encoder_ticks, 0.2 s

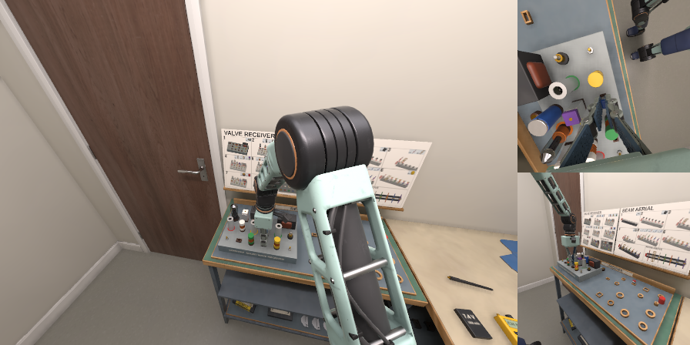R joints -33 32 -8 109 6 40 112, 448 209 94, 0 0 -100, -100 0 0, 9. Torso joints 377. Base. Camera 7 151 714, 82 15 -55, 18 -98 0
1674,2411,1960,3283,2119,2505,3317,9,377,0,0,2048

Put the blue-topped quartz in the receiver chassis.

1674,2414,1960,3285,2119,2499,3316,0,377,0,0,2048
